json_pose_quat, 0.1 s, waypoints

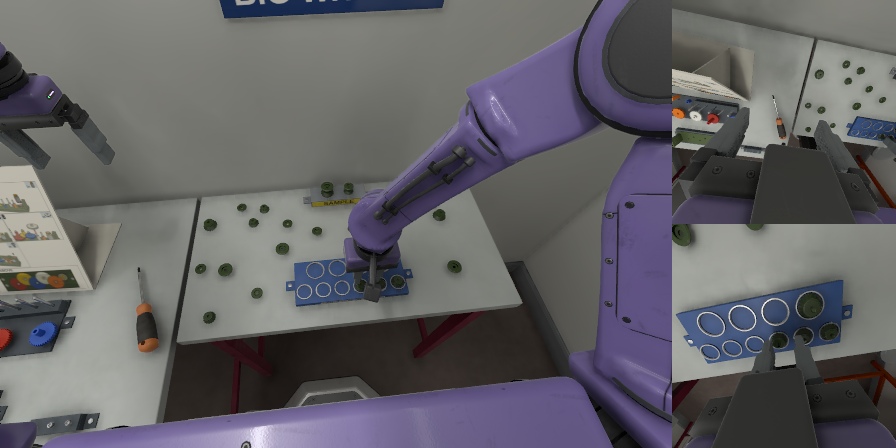R 365 -95 58, 0 0 -100, 1 -100 0, 30. L 521 387 292, 0 0 -100, 0 -100 0, 94. Base. Head -6 57. Camera 119 -6 636, 55 -6 -83, -10 -99 0
{"right": {"position": [0.365, -0.095, 0.058], "rotation": [0.001, 1.000, 0.003, 0.001], "gripper": 0.030}, "left": {"position": [0.521, 0.387, 0.292], "rotation": [0.001, 1.000, 0.000, 0.000], "gripper": 0.094}, "base": [0.000, 0.000, 0.000], "head": [-0.100, 0.988]}

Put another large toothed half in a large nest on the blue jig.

{"right": {"position": [0.433, -0.184, 0.065], "rotation": [0.000, 1.000, 0.000, 0.000], "gripper": 0.040}, "left": {"rotation": [0.000, 1.000, 0.000, 0.000]}, "base": [0.000, 0.000, -0.001], "head": [-0.101, 0.988]}
